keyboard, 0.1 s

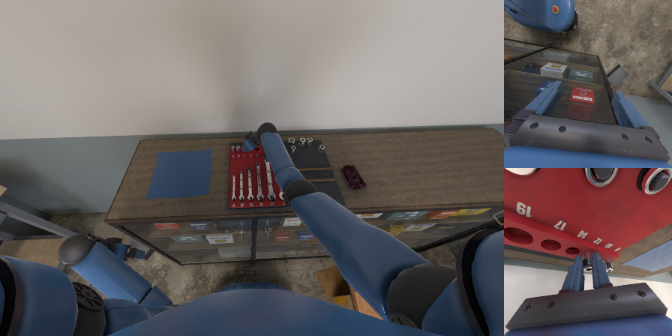R -33 693 655, -43 82 38, -66 0 -75, 19. L -460 740 152, -1 99 12, -100 0 -4, 94. Base. Camera 1743, 0 80 60, 100 0 0

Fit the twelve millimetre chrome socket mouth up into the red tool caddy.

R> f1 x19
